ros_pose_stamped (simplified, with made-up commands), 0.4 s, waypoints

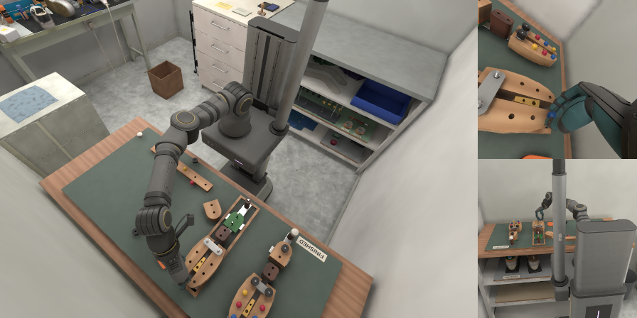R 615 242 68, -5 -4 -100, 50 87 -7, 14, tips 12 24 105, 18 50 106, 3 50 105. Base. Camera 630 386 773, -49 -30 -82, -59 80 7
pose: {position: {x: 0.6146, y: 0.2422, z: 0.0681}, orientation: {x: -0.257, y: -0.966, z: 0.029, w: 0.021}}
gripper: {position: 0.0140}
thumb: {thumb_x: 0.0119, thumb_y: 0.0236, thumb_z: 0.1047}
index: {index_x: 0.0181, index_y: 0.0502, index_z: 0.1060}
middle: {middle_x: 0.0028, middle_y: 0.0503, middle_z: 0.1053}
base: {forward: 0.0000, left: 0.0000, turn_left: 0.000}

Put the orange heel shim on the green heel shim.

pose: {position: {x: 0.6146, y: 0.2423, z: 0.0682}, orientation: {x: -0.257, y: -0.966, z: 0.029, w: 0.021}}
gripper: {position: 0.0577}
thumb: {thumb_x: 0.0128, thumb_y: 0.0015, thumb_z: 0.1048}
index: {index_x: 0.0182, index_y: 0.0748, index_z: 0.1056}
middle: {middle_x: 0.0033, middle_y: 0.0753, middle_z: 0.1053}
base: {forward: 0.0000, left: 0.0001, turn_left: 0.000}
